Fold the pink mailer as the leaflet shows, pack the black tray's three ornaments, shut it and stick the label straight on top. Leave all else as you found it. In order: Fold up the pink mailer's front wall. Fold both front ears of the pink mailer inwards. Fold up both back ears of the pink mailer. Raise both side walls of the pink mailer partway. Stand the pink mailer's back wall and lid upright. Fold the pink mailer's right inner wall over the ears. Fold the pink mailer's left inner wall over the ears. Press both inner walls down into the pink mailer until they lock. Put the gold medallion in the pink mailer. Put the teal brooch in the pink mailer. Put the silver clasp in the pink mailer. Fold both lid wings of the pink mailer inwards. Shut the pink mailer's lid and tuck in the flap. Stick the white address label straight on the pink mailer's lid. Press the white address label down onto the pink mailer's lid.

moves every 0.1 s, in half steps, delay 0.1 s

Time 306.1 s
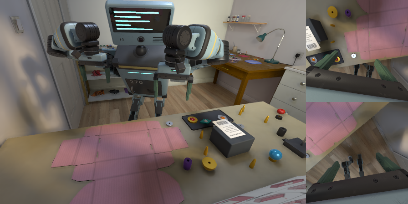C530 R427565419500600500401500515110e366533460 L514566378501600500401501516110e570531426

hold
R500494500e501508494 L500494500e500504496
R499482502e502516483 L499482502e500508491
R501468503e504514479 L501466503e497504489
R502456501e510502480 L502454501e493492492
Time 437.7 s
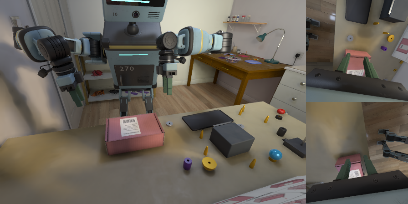C530 R422574381517598504475500597040e354520429 L512572400507597475524474406040e579523445

hold
hold
hold
hold
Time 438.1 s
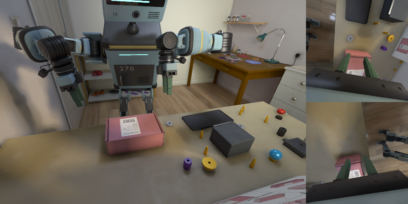C530 R422574381517598504475500597040e354520428 L512572400507597475524474406040e579523445

hold
hold
hold
hold
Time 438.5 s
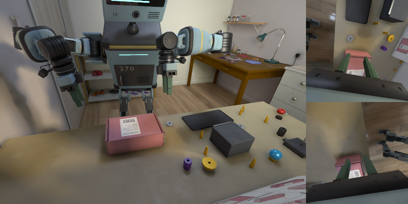C530 R422574381517598504475500597040e354520428 L512572400507597475524474406040e579523445

done
